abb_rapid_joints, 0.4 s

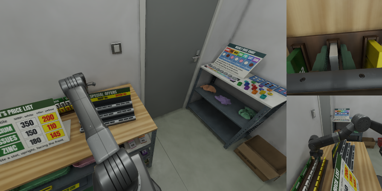R joints -13 80 26 0 74 -78, 804 111 22, 0 0 -100, -100 -3 0, 24. Torso joints 540. Base. Camera -90 -33 734, 68 -31 -66, -41 -91 0
MoveAbsJ [-13.5,79.5,26.1,-0.1,74.4,-78.2], vmax, fine, tool0;
g_MoveTo 23.7;
Set_torso [540.1];
Set_base [0.0,0.0,0.0];

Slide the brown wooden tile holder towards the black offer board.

MoveAbsJ [-12.2,78.4,28.5,0.3,72.9,-79.6], vmax, fine, tool0;
g_MoveTo 13.8;
